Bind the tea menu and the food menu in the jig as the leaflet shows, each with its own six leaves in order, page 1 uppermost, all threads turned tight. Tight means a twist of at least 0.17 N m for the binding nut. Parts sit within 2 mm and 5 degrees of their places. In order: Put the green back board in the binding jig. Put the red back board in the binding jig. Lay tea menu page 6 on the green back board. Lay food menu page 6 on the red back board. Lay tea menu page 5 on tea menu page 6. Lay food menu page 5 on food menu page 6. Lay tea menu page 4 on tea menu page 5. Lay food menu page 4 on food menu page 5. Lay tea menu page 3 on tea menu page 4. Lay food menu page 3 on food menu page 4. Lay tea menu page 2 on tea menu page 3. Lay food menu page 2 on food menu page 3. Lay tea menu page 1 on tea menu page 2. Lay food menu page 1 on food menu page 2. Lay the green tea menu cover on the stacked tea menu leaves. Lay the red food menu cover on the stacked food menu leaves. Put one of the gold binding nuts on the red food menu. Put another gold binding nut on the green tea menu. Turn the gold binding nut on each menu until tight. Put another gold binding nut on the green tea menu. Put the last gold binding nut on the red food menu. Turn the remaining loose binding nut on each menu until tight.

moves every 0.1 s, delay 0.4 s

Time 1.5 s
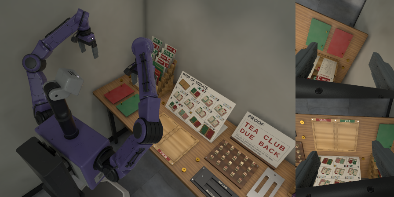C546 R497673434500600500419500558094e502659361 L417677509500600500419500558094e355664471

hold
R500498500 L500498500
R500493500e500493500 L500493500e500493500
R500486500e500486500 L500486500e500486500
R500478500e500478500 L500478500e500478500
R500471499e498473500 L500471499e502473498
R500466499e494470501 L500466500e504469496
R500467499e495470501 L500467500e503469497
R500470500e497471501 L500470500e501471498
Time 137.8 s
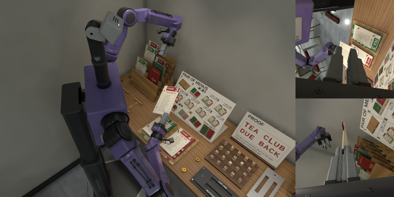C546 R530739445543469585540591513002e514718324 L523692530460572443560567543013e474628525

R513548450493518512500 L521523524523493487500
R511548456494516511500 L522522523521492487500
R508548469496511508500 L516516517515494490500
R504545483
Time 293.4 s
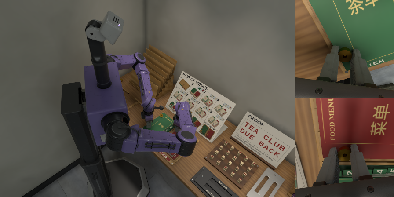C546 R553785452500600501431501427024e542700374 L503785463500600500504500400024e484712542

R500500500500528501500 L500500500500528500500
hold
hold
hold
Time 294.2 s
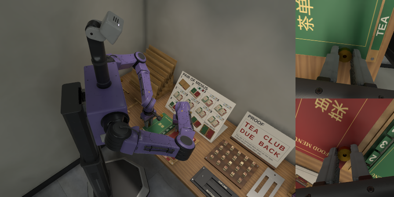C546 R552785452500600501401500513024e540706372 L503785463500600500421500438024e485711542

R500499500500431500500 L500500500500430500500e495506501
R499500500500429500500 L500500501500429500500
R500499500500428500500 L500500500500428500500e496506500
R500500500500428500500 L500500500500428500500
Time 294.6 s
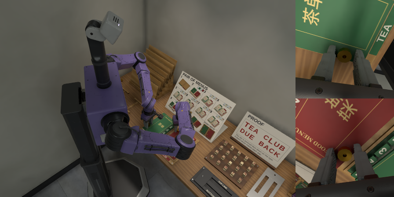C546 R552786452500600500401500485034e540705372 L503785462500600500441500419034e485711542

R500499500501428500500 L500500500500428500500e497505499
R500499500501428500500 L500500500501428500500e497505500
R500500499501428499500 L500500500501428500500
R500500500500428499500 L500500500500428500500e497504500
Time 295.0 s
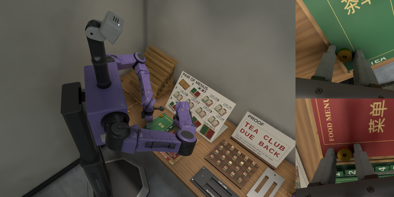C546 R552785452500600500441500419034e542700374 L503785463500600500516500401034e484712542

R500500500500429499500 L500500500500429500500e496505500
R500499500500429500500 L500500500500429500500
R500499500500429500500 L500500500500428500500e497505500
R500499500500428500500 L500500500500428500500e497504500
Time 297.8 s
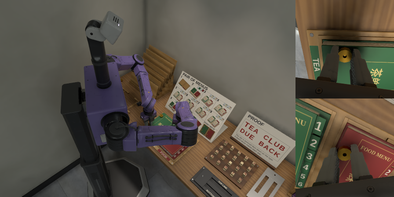C546 R552785452500600500595500468024e543690379 L503785462500600500589500545024e482716542

R500500500500572501500 L500500500500572500500
R500501500500572500500 L500500500500571500500e502497501
R500501500500572500500 L500500500500571500500
R500501500500571500500 L500500500500572500500e502497500
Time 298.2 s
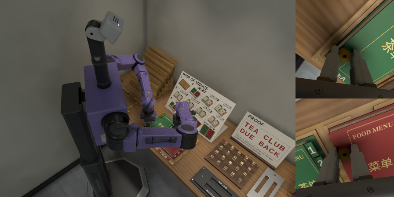C546 R552785452500600500543500410024e543693377 L503785462500600500594500467024e483714542

R500501500500571501500 L500500500500572500500
R500501500500571501500 L500500500500572500500e501498500
R500501500500572501500 L500500500500572500500
R500501499500572501500 L500500500500572500500e501498500
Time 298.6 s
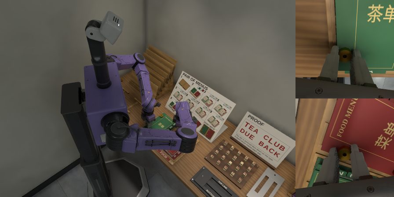C546 R552785452500600500465500406024e542697375 L503785463500600500543500410024e484713542

R500501499500568501500e495518494 L500500500500568500500
R500501499500550501500 L500500500500550500500
hold
hold
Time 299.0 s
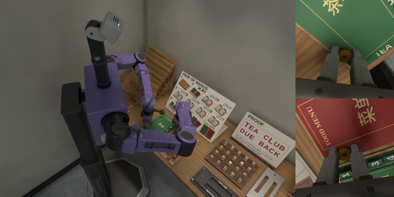C546 R553785452500600501409500460024e542701374 L503785463500600500464500407024e485712542

hold
hold
hold
R499501500500477500510 L500500499500477500510
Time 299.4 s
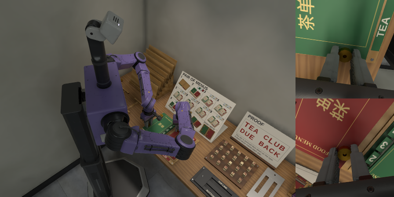C546 R553785452500600501401500511024e540705372 L503786463500600500422500437024e485711542

R499500500500454500500 L500500499500454500500e498504500
R500499500500434500500 L500500499500434500500
R500499500500427500500 L500500500500427500500e495507501
R500500500500426499500 L500500501500426500500
R500500500500425499500 L500500501500425500500e495505501
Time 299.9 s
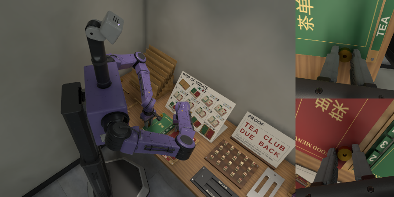C546 R553786452500600501400500509034e540706372 L503786463500600500424500435025e485711542

R500499500500425499500 L500500500500425500500
R500499500500425500500 L500500500500425500500e496505500
R500500500500425500500 L500500500500425500500e497505500
R500500500500425500500 L500500500500425500500e496506500
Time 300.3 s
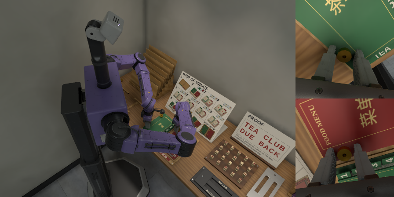C546 R552786452500600500422500438034e542701374 L503786462500600500489500401034e484712542

R500500500501425500500 L500500500500425500500e497505500
R500500500500425500500 L500500500500425500500e496505500
R500500500500425500500 L500500500500425500500
R500499500500425500500 L500500500500425500500e497504499
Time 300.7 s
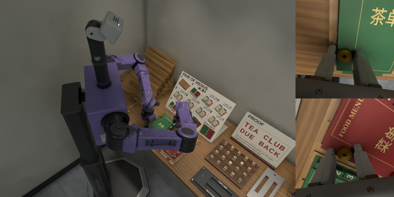C546 R552786452500600500494500400034e543696376 L503786463500600500567500425034e483713542

R500499500500426500500 L500500500500425500500e497505499
R500500500501426500500 L500500500500425501500
R500500500501425500500 L500500500500425500500e496505500
R500500500501425500500 L500500500500425500500
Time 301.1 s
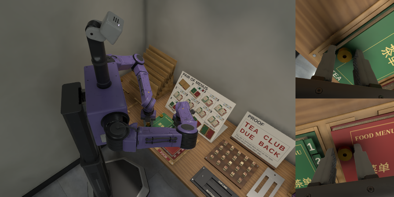C546 R552786452500600500570500429034e543692378 L503786463500600500600500500034e482715542

R500500500500425499500 L500500500500425500500e495506500
R500499500500425499500 L499500500500425500500
R499500500500425499500 L499500500500425500500e495506500
R500500500500433500482 L500500500500433500482
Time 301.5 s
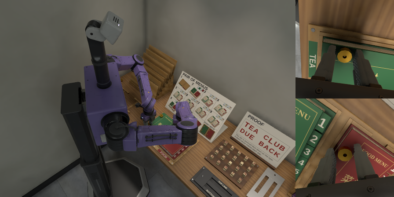C546 R552786452500600501600500504034e543689379 L503786463500600500567500574034e481716542

R500500500500472500500 L500500499500472500500e497503500
R500500500500517501500 L500500500500517500500
R500500500500553501500 L500500500500553500500e502498500
R500500500500569501500 L500500500500569500500e503497501
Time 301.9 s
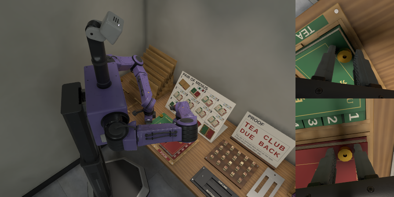C546 R552785452500600501564500577034e543686381 L503786463500600500490500599034e480718542

R500500500500574500500 L500500500500574500500
R500500499500574500500 L500500500500575500500e503497500
R500500499499575501500 L500500500500575500500
R499500499500575501500 L500500500500575500500e502497500
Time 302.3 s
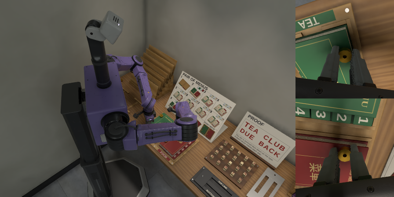C546 R552786452500600501559500581023e543686381 L503786463500600500483500599023e480718542

R499500500500575501500 L500500500500575500500e502496500
R499500500500575501500 L500500500500575500500
R499500500500575501500 L500500500500575500500e503496500
R499500500500575501500 L500500500500575500500e503497500
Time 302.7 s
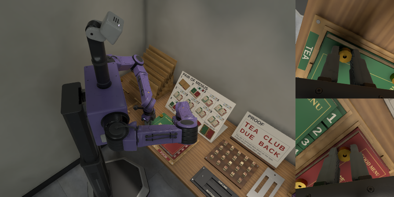C546 R553786452500600501599500512023e543688379 L503786463500600500561500579023e481716542

R500500500500575501500 L500500500500575500500
R500500500500575501500 L500500500500575500500e502497500
R500500500500575501500 L500500500500575500500
R500500500500575501500 L500500500500575500500e502497499
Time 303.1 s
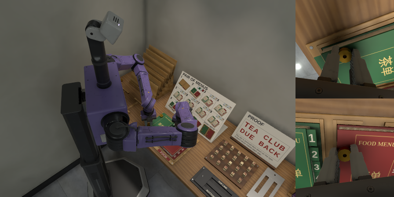C546 R552786452500600501575500434023e543691378 L503786463500600500600500507023e482715542

R500500500500575501500e497517493 L500500500500575500500
R499500500500575501500 L500500500500575500500
R499500500500575501500 L500500500500575500500e503497499
R499500500500575501500 L500500500500575500500
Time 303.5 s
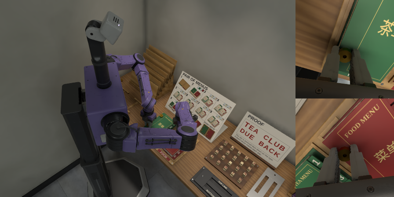C546 R553786452500600500502500400022e543695376 L503786463500600500572500431023e483714542

R500500500500575501500 L500500500500575500500e503498499
R500500501500571500500 L500500500500571500500
R500500501500552500500 L500500500500552500500
hold
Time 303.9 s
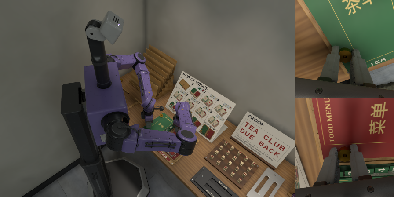C546 R553786452500600500427500432022e542700374 L503786463500600500497500400023e484712542

R500500500 L500500500500511500500
hold
hold
hold
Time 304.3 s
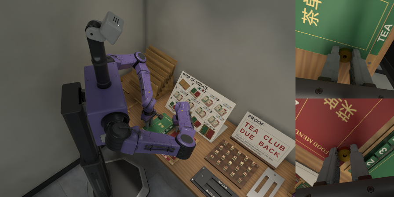C546 R552786452500600500400500503022e541705372 L503786463500600500428500431023e485711542

R500500500500477500512
R500500500500454500500 L500500500500496500512e497503500
R500500500500434500500 L500500500500478500500e497504500
R500500500500428500500 L500500500500456500500
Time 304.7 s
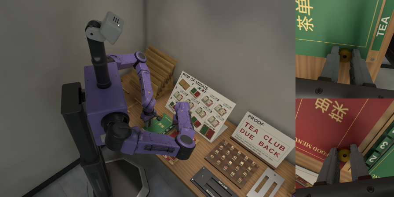C546 R552786452500600500401500512022e540706372 L503786463500600500421500438023e486710542

R500500500500426500500 L500500500500439500500e497505500
R500500500500425500500 L500500499500431500500
R500500500501425500500 L500500499500429500500e496506500
R500499500501425500500 L500500500500429500500e496505500
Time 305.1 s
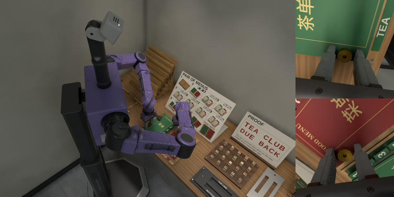C546 R552786452500600500403500474034e541703373 L503786463500600500425500434035e485711542

R500500500500425500500 L500500500500428500500e495506500
R499500500500425499500 L500500500500428500500
R500500500500425499500 L500500500500428500500e497504500
R500500500500425500500 L500500500500428500500e497504500
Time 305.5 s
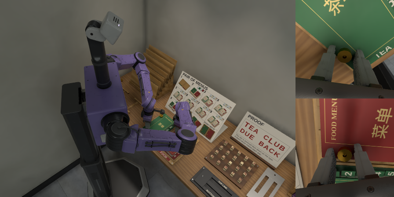C546 R553786452500600500454500411034e542698375 L503786462500600500486500401035e485712542

R500499500500425500500 L500500500500428500500e496506500
R500499500500425500500 L499499500500428500500
R500499500501425500500 L500499500500429501500e497504500
R500500500501425500500 L500499500500429501500e497504499
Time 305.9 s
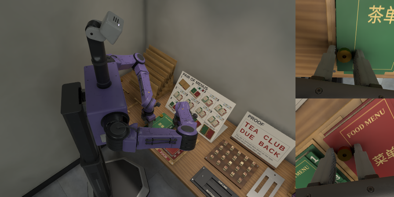C546 R552786452500600500535500406034e543694377 L503786462500600499562500421035e483713542

R500500500500426500500 L500500500500428501500
R500500500500426500500 L500500500500428500500e497505499
R500500500500425500500 L500500500500428500500
R500500500500425500500 L500500500500428500500e496506500
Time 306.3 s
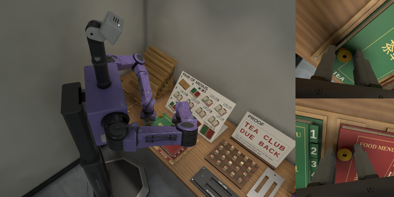C546 R552786452500600500593500464034e543690379 L503786462500600500599500489035e482715542

R500500500500425500500 L500500500500428500500e496505499
R500500499501425500500 L499500500500428500500
R500499500501425500500 L499500500500429500500e496505499
R500500500501425500500 L500499500500428500500
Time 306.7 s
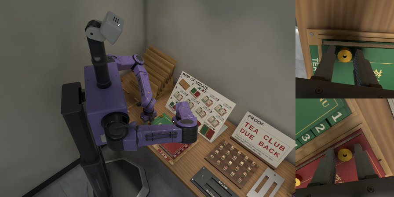C546 R552786452500600500590500544034e543687380 L503786462500600500577500564035e481716542

R500500500500425499500 L500499500500428500500e496506499
R500500500500433499482 L500500500500436500482
R500499500500472499500 L499500500500474500500e497504500
R500500500500517500500 L500500500500518500500
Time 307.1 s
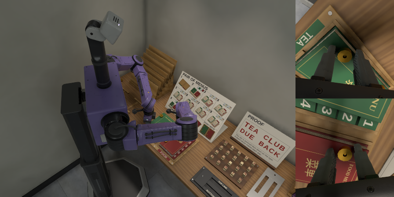C546 R553786452499600501527499596034e543685382 L503786463500600500507500600035e480717542

R500500500500553501500 L500500500500553500500e502498500
R500500500500569501500 L500500500500569500500
R500500500500574501492 L500500500500574500493e502497500
R500500500500574500500 L500500500500575500504
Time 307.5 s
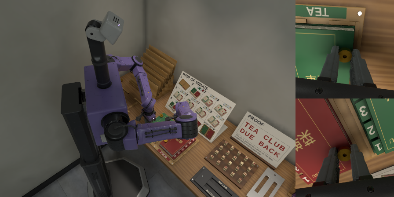C546 R552786452500600501457499590024e543683383 L503786463500600500442500582023e479719542

R500500500500575500500 L500500500500575500500e502497500
R500500500500575501500 L500500500500575500500e503496500
R500500500500575501500 L500500500500575500500e502497500
R500500500500575501500 L500500500500575500500e503496500
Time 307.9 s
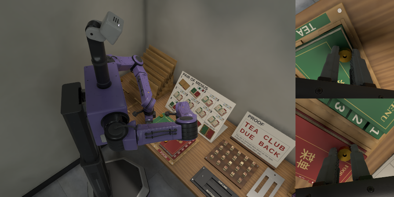C546 R553786452500600501520499598024e543685382 L503786463500600500503500600023e480717542

R500500500500575501500 L500500500500575500500e503496500
R499499500500575501500 L500499500500575500500e503496500
R499499500500575501500 L500499500500575500500
R499499500500575501500 L500499500500575500500e503496500
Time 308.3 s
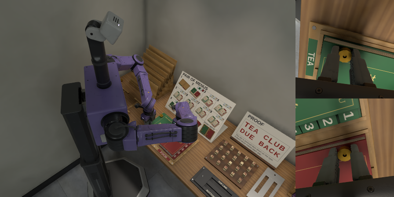C546 R553786452500600501586500551024e543687380 L503786463500600500576500565023e481716542

R500499500500575501500 L500499500500575500500
R500499500500575501500 L500499500500575500500e503496500
R500500500500575501500 L500499500500575500500e503496500
R500500500500575501500 L500499499500575500500
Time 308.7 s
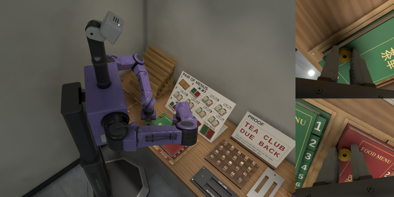C546 R552786452500600501596500471024e543690379 L503786463500600500599500487023e482715542

R499500500500576501500 L500499499500575500500e503496500
R499500500499576500500 L500499499500576499500
R499500500500575500500 L500500500500576500490e502497500
R499500500500571500500 L500500500500572500500
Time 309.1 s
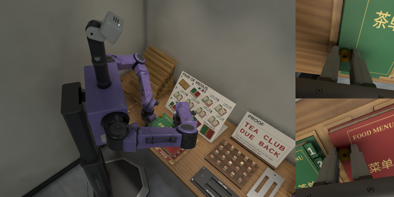C546 R553786452500600501543501410024e543693377 L503786463500600500557500418023e483713542

R500500500500552500500 L500500500500552500500e501499500
R500500500500530501500 L500500500500530500500
R500500499
hold
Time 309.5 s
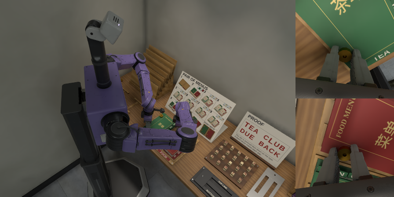C546 R552786452500600500461500408024e542697375 L503786463500600500477500403024e485712542

hold
hold
hold
hold
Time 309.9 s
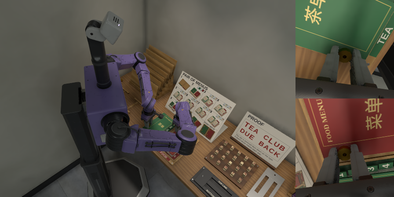C546 R552786452500600501425500434023e542699374 L503786463500600500437500423024e485711542

R500500500500523500500 L500500500500524500500e500499500
R500500500500546500500 L500500499500547500500
R500500500499566500500 L500500499500566500500e503496500
R499500499499569500500 L500500499500569500500
R499500499500552500500 L500500500500551500500e501499500
R499500500500530500500 L500500500500530500500
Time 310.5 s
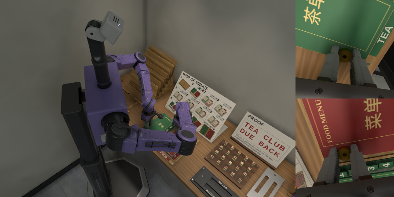C546 R552786452499600501422500438023e542700374 L503786463500600500433500426024e485711542

hold
hold
hold
R500500500500499501504
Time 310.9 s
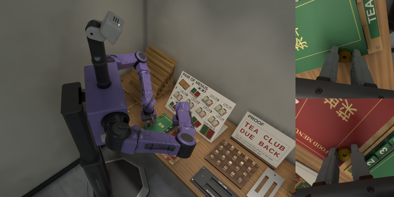C546 R553786452500600501400500503024e541704373 L503786462500600500401500486025e486710542

hold
hold
hold
R500500500500500500515 L500500500500500500514
hold
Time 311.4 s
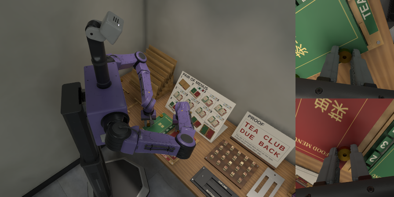C546 R552786452500600500401500513023e541704373 L503786462500600500400500496024e486710542

L500500500
hold
hold
hold
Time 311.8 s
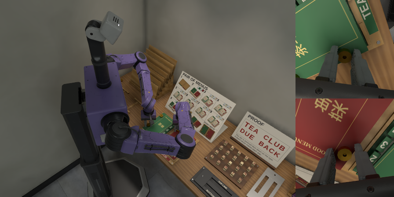C546 R552786452500600501401500513038e541704373 L503786462500600500400500496038e486710542

R500490499500499500500 L502489502500499500500
R501472498499499499500 L506470504500496501500
R506456494498497498500 L515454510500491501500e502472510
R515448488496494497500 L524447517500484502500e498468514
R521449480497490498500 L526448522500479501500e494467515
R523451475500488501500 L521452521500477500500e492469515
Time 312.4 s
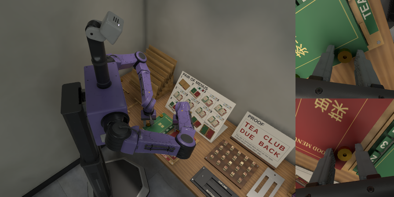C546 R552785452500600500401500513038e541704372 L503785462500600500400500496038e486710542

R519461476502489503500 L512462515500480499500
R511475484 L505477508
R505488492501496502500 L501490503501494499500
R501496498
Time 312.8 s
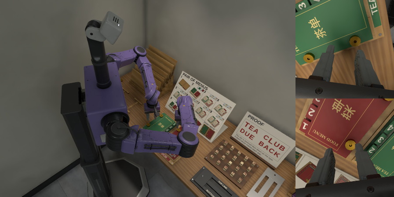C546 R556771449503600498400503507038e543695369 L509770467499600500402499482038e486700546

hold
R500500501500500500500
R500500500
hold
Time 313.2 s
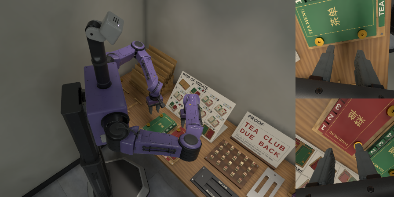C546 R561761442500600500400500497038e543689362 L512761470500600500406500465038e484694549

L500499499
hold
L500500499
hold
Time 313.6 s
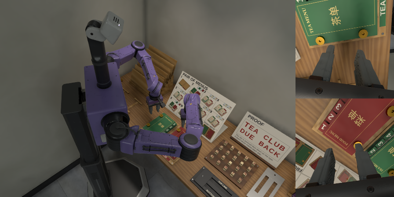C546 R561760442500600500400500497038e543689362 L512761471500600500406500465038e484694549

hold
L500500500
hold
hold
hold
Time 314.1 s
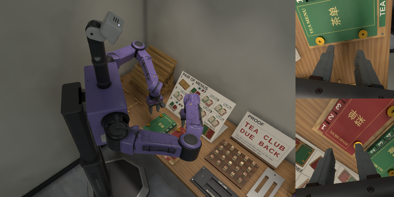C546 R561760442500600500400500497038e543689362 L512760470500600500406500465038e484694549

hold
hold
hold
hold
